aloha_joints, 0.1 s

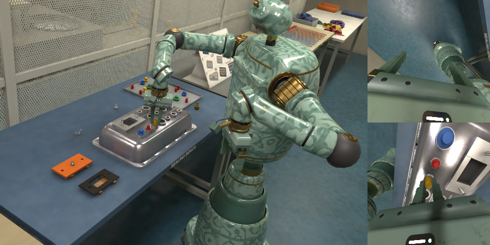R joints 97 14 -101 91 -118 95 -30, 458 -23 120, 0 0 -100, 98 -21 0, 16. L joints 136 94 -120 136 138 -123 86, 294 382 211, 0 0 -100, 0 -100 0, 110. Torso joints 362. Base. Camera 729 1237 839, -26 -84 -48, -97 21 15
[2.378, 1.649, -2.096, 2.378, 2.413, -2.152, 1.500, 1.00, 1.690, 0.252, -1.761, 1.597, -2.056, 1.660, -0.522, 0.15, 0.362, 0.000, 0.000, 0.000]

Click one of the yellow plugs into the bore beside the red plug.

[2.378, 1.650, -2.096, 2.378, 2.413, -2.152, 1.499, 1.00, 1.677, 0.252, -1.765, 1.593, -2.061, 1.649, -0.519, 0.00, 0.362, 0.000, 0.000, 0.000]
